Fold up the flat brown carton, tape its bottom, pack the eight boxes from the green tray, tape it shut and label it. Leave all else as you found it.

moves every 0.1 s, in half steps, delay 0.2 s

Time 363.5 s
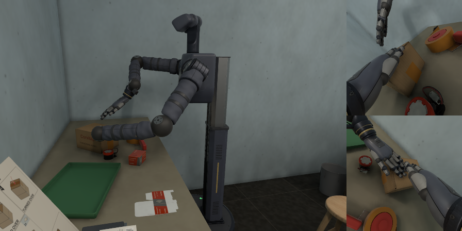C515 R426588580504600501407504463028t555604574i527643597m506649606r482645598l460621587e439508663 L410616553488587548519549415030t556396574i526356596m505347602r483355597l460378585e490570488

R590520436508496482500e499520410 Li501503503m500503501r500504504
R580546442508496482500 Li501502503m500501499r500504504
R553576460508496482500l499502497 Li501503504m500499498
R521602481507496484500 Li501502503m500502503
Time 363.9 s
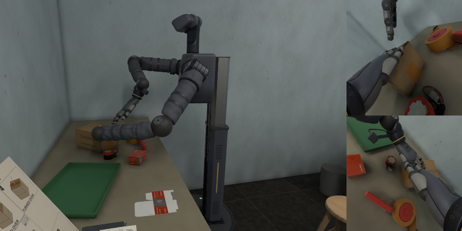C515 R450591563519598509410521461030t555604574i527643596m505653602r483645597l461621588e438512640 L410616553488587548519549415030t556396574i527355596m505347600r483355597l460378585e490571488

R502584496503496489500e504550486 Li500503504m500500501r500504505l501502503
R498538501e502522496 Lm500497499
R497508502e501506502 Li500503503m500501503l500503504
Re499498503 Ll500502503
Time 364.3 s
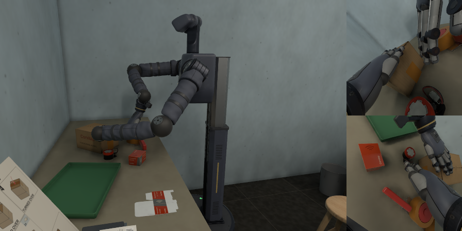C515 R455608560529595514414532459030t555604574i527643596m505653602r483645597l460621588e439523634 L410616553488587548519549415030t556396574i527355596m505346599r483355597l460377585e490570488

Li500504504m500502503
Rl500501499 Li501504504r500504505
Rt505498501i500498503m500499500 Li501503502l501501501
Rt520479513i498491511m500492507r500497503 Li501504503m500499499r500503504l501501502
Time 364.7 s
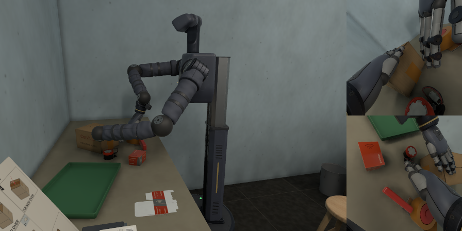C515 R455608560528595513414531459030t555604574i527643596m505653602r483645597l460621588e439523635 L410616553488587548519549415030t556396574i526356597m505346601r483355598l460377586e490571488

Rt520450532i496476521m499482515r502488511l502497504 Li501503502m500500499r500506506
Rt495423545i495468523m499471518r504475519l505493508 Li501503502r500507507l501502502
Rt451411537i497477515m500462515r504470518l509487512 Li501502500m500501501r500507506l501503503
Rt446437519i498486506r503478511l508491508 Lr499504503
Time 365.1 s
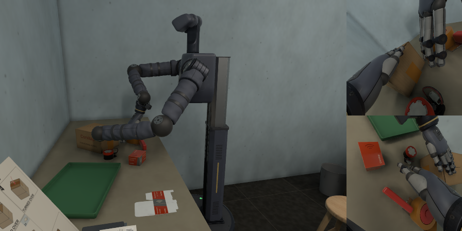C515 R455608560528595513414531459047t577571597i524626614m504640614r484636605l462620589e439523635 L410616553488587548519549415030t556396574i527356597m505346601r483356598l460377586e490571488

Rt459463502m500486502r501487505l506490507 Li501500498r499503503l500501501
Rt483484496 Li501500498
Rt492492497 Li501498497r500504504
Rt500495498i500496501m500496500r500496501l501496503 Li500502502
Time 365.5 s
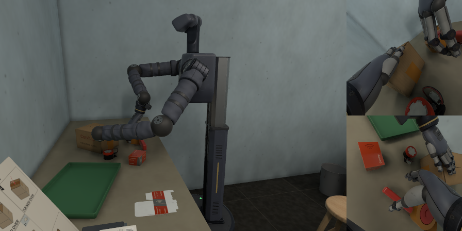C515 R455608560528595513414531459096t523496625i521606624m504607625r487610620l470608600e439523635 L410616553488587548519549415030t556396574i527356595m505345601r482355597l460377585e490571488

Rt498497499i501489502m500483501r500488502l499493504 Li500500501r500505505
Ri501483504m499483501r499483503l497486506 Li499500501m500502502
Ri503483502m498489502r497483502l496485506 Li499501503r500505506
Ri502483501m499485499r497483501l497485504 Lm500503503l501503503
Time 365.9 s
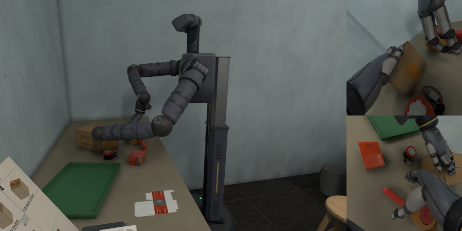C515 R455608560528595513414531459095t517486622i521598626m504595626r487599623l471599605e439523635 L410616553488587547519549415031t556396574i528355593m504345600r482354596l460377584e490571488

Ri501483500m500485498r499483499l498485503 Lm500503504r500506506
Ri499484498m501485498r501484498l500485502 Li499503504m500504504r500506506
Ri498484497m501488498r502484497l503486501 Li499503504m500504504r500506506l501503503
Ri498484496m501489498r502486497l504487500 Li499503504r500505506l501503504
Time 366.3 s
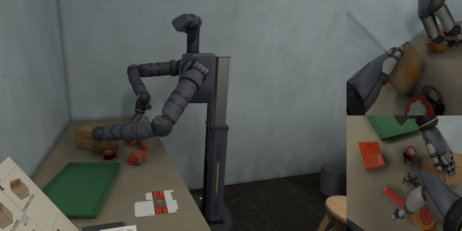C515 R455608560528595513414531459075t515486622i523575627m503577625r485576624l467578611e439523635 L410616553488587547519549415031t556396574i527355595m504345600r482355597l460377585e490571488

Ri499487497m500489498r502487497l503492499 Li499503504m500504504l501502503
Ri499488497m500489498r502488497l502495499 Lm500504505r500506507l501503503
Ri499489497m500489498r501489496l502497499 Li499502502m500503504l501502503
Ri499491497m501489497r501492497l502497498 Lm501504505
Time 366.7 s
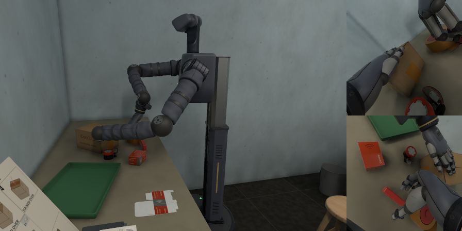C515 R455608560528595513414531459058t515486622i521555623m504562623r487558620l471563611e439523635 L410616553488587548519549415030t556396574i527356596m504347601r482355597l460377586e490571488

Rm501490496 Lr501505506l501502502
Ri500498499 Li500504504l502505505
Rr500499500 Lr501505505l501504504
R498500497 Ll501502501
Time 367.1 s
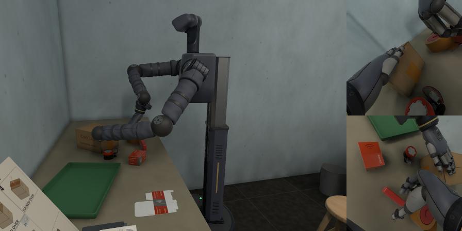C515 R455608560528595513414531459046t515486622i520545620m505548619r489548616l473560609e439523635 L410616553488587548519549415030t556396574i527356596m504347602r482355598l460378586e490571488

Ll500501501
Lm500503503l500501501
Li499503504l501502502
Ll501501501
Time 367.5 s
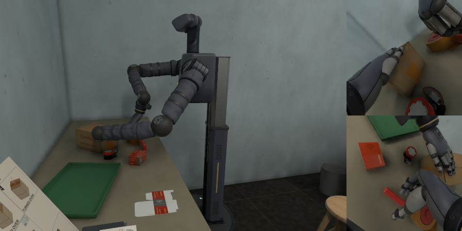C515 R455608559528595513414531459045t515486622i520545620m505547618r488548616l473560609e439523634 L410616553488587548519549415029t556396574i527356596m504347602r482356598l460378586e490571488

R498510501
R498536501e504538502 Ll500501501
R497554502e507562508 Lr500504504l500502502
R497556502e509558504
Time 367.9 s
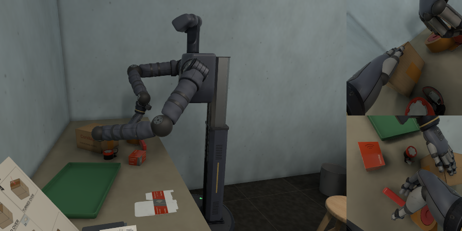C515 R455610559528595513414531459045t515486622i520545620m505547618r488548616l473560609e439523634 L410616553488587548519549415030t556396574i527356596m504347602r482356598l461378585e490571488

R497550502e508538498 Ll501502503
R498542501
R499534498
R497530499e509536504 Li499503503l500501502
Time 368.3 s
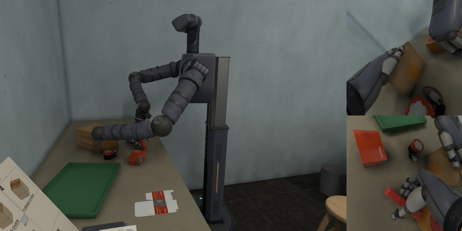C515 R455622560528595513414531459045t515486622i520545620m505547618r488548616l473560609e440534635 L410616553488587548519549415030t556396574i527356596m504347602r482355598l460377585e490571488

R502526503e511540510
R509516507e508526509 Li499504504
R510508506 Ll501504504
R507506505i500501500m500500501
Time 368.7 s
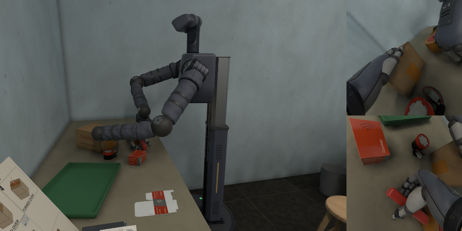C515 R455627560528595513414531459044t515486622i520545619m505546617r488548616l473560609e442542636 L410616553488587548519549415030t556396574i527356596m504347602r482355598l460377586e490570488

Ri500502501m500500502 Lm501503504l501503503
Ri500502501m500501503 Lr501503504l500501500
Ri501503502
Rt500519502m499503502
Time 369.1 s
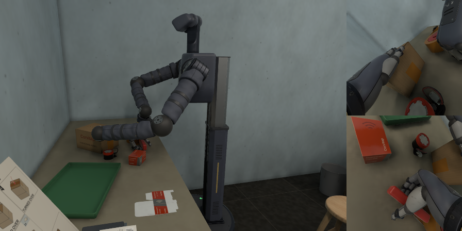C515 R456627560528595513414531459044t515486622i520545619m505545618r488548616l473560609e442543636 L410616553488587548519549415029t556396574i527356596m504347602r482356598l460378586e490570488

Rt499530503i501504502m499504501 Li500504505m501503503r501503504l500501501
Rt499538502i500504503m499505500 Lm501504504r501503503l500500501
Rt499535498i500504503m500505500 Lm501503503
Rt498535494 Lm501504504l500501502
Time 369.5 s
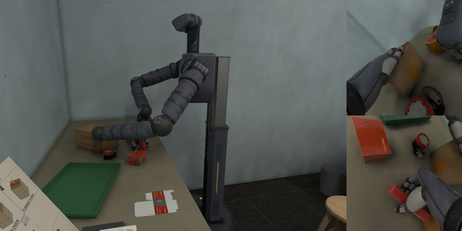C515 R456627560528595513414531459024t515506625i521545619m504546619r488548616l473560609e442543636 L410616553488587548519549415030t556396574i527356596m504346602r482355597l460377585e490570488

Rt500535490i499502502m501499499
Rt501530489i499502501m501497499 Ll500501500
Rt502526492m501494500
Rt504523494i500499500m500497501 Lr500502502
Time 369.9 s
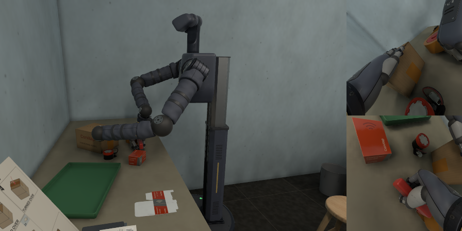C515 R456627560528595513414531459000t513534623i520546620m505549618r488548617l473560609e442542637 L410616553488587548519549415029t556396574i527357597m504347602r483356599l460377586e490570488

R497510502t507518496i501497500m499499500 Lr500502501
Rt508513498i501494499 Li499503503r500502501
Rt510507499i500491497 Lm500502503r500502501l500500501
Li500504503r500501500l500501501
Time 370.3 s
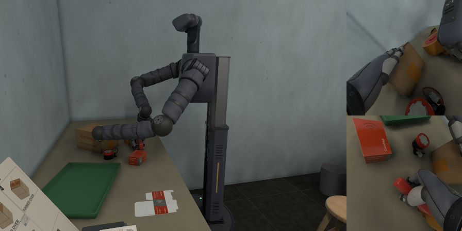C515 R456627561528595513414531459000t514536624i521548621m505546618r488548617l473560609e442542637 L410616553488587548519549415029t556396574i527357597m504347602r482356599l460378585e490570488

Rt499488499i499493495m501492492r501491493l504488496 Lr500501499l500501501
Rt498482499i498493495 Lr500500498l500500501
Rt498479499m501493493r501493493l503490496 Li499505505m501501502r500499497
Rt498479499m500497494r501494493l502494496 Li499505505r500498496l500500501
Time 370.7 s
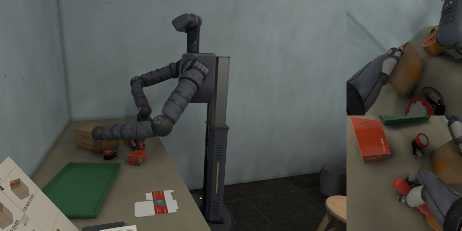C515 R456628561528595513414531459000t516526624i521542617m505540612r490541611l475551606e442543637 L410616553488587548519549415029t556396574i527357596m504346602r483355598l460377585e490571488

Rt499483499i500499499m500498495r501494493l503495496 Li499504505r499498495
Rt499493499m500499495r501494493l503495496 Lm500503503r499498496
Rt500505501m500499495r500497494l502496496 Lm500502502r499497494
Rt501515501m500499495r500499496 Li500505506m500504504r499497494l500501500
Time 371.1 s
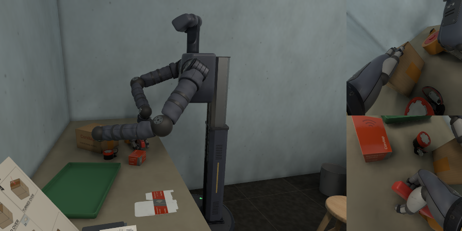C515 R456628561528595513414531459019t514504623i520540615m505536605r490535604l478545602e443543637 L410616553488587548519549415030t556396574i527356596m504346602r482354596l460377585e490570488

Rt502523500m500499495r499501497l501499497 Lm500502502r499496492
Rt502524498m500499494r500502497l501500498 Li500504505m500503503r500497495
Rt502519497m500498494l501500499 Lm500502501r500500499l500500499
Rt501510498m500497493l502500500 Lr500501501l500500499
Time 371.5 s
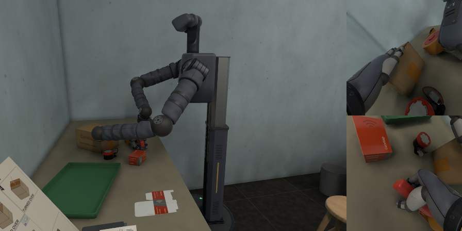C515 R457628561528595513414531459004t515519624i520539615m505536600r490536601l477544600e443543637 L410616553488587548519549415029t556396574i527357597m504347602r482352594l460377586e490570488

Rt501499500m500495492r500498499l502499501 Lm501502501l500500499
R496498500 Lm501502500r500501501l500500498
R497480499t499483501m500497499r500497501l500499500 Lm500501500
R498470501t499480500m501496498r501496501 Li500504504m500501498l500500497
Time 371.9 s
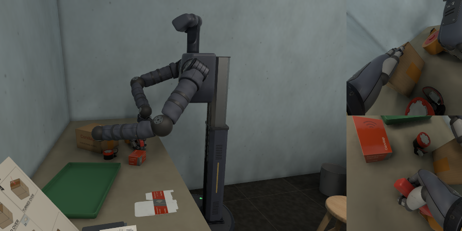C515 R457628561529595513414531459000t515524623i520539615m505537599r490537601l478545601e442543637 L410616553488587548519549415030t556396574i527356597m505346602r482354597l460377585e490570488

R498480501t500482500m501495497 Lm500502500r500500499
Rt500487499m501495496r501497498l500499499 Lr500501500l500499500
R499498498t500497499m501496494r500499497l500498498 Li499505506m500502502r500500499l500498500
R499498498503500501500t500509500m500497493r500501497l501497498 Lr500501500l500500501
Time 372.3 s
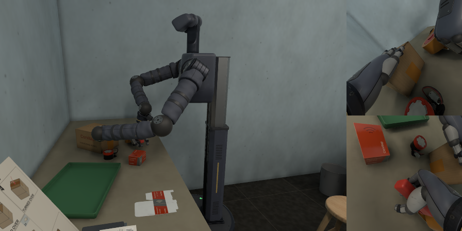C515 R456624561528595513414531459020t514502624i520539615m506534600r491534603l477545602e442541638 L410616553489587548519549415030t556396574i527356596m505347599r482354596l460376582e490570488

Lr500501499l500502503
Lm500502503r500501500
Rt503504501i500498496m499502499r499501500l501499500 Lr500500498l500501501
R498500501504500502500t504504502 Lm500502504r500500498l500501501
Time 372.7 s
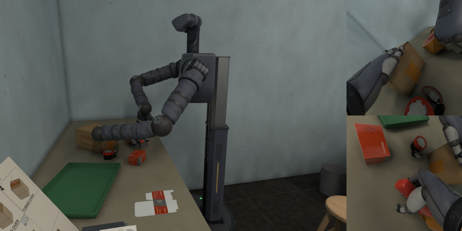C515 R456624560528595513414531459012t514509624i520539615m506534598r491536602l477545601e442541637 L410616553489587548519549415030t556396574i527356596m505347600r482354596l460376584e490570488

Rt504505501i500497496m499502499l502498499 Li500505505m500503504r500499496
Rt502504502i500497496m500500499r500499499l502496497 Lm500504505l500501502
Rt500501501i500497495m501498498r501498498l503495496 Li500506506m500503504r499498494
Rt497497501m502496498r501497497l503494495 Lr499503501
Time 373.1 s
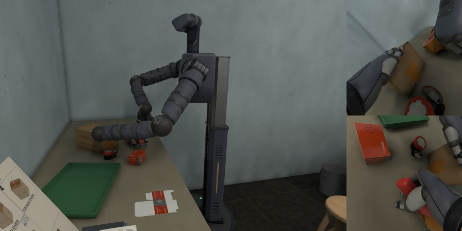C515 R456624561527595514414531459008t517513625i520536609m505537599r490537602l477546602e442540637 L410616553489587548519549415030t556396574i527356596m505346601r482353593l460376583e490570488

Li500506507r500501502l500502502
Rt498497498i500499496m500499500r500499500l500500499 Lm499503504r501502505l500502503
Rt498495498m499500500l501501500 Li500507507r501502505l500502502
Rt499497498i500499496m498501501r500501501 Lr500503505
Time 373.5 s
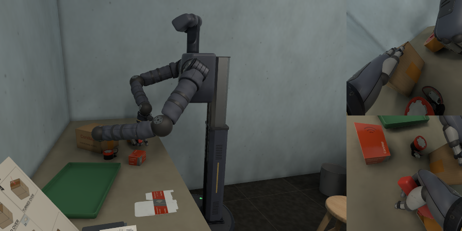C515 R456624561527595514414531459009t515510626i520534605m506534598r490535601l478544601e442541637 L410616553488587548519549415030t556396574i527356596m505346601r482352593l460375583e490570488

Rt499497498i500499495m499500500l500500501 Lr500504505
R498500501499500498500t500500499l501499500 Lm500503504r500502503l501503503
Rt501503500m501500500r500499499l501498500 Li499507507r500503504
Rm502500499l501497499 Lm500503503l501503503
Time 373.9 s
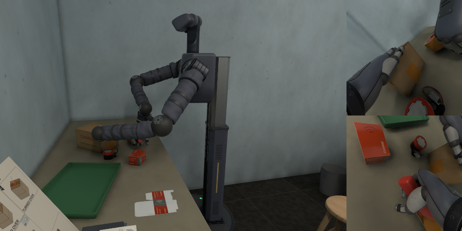C515 R456624561528595514414531459012t514507623i520532598m505535599r490536602l477546602e442540637 L410616553488587548519549415030t556396574i527356596m504346602r482354596l460377584e490570488

Rt501515501l500500501 Li499507508m500503503
Rt499518502l500502501 Li499508508r500503503l501503503
Rt500528497m500499499l501500499 Li500507508m500504504
Rt503538487m499499499r500500499l501500498 Li500507507
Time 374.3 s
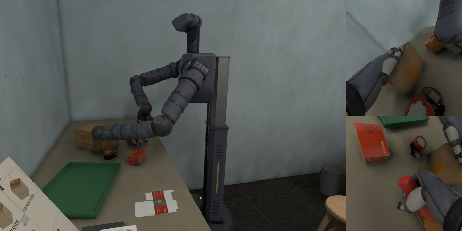C515 R456624561528595513414531459000t514519625i520532598m507535598r490536602l477546603e442541637 L410616553488587548519549415029t556396574i527357597m504346602r483355597l460378585e490570488

Rt504537484m498499499l501499497
Rt504535482l502498497 Lm500503503
Rt505534480m500499500l502496497 Ll500502503
Rt505533479l502495497 Li499506507
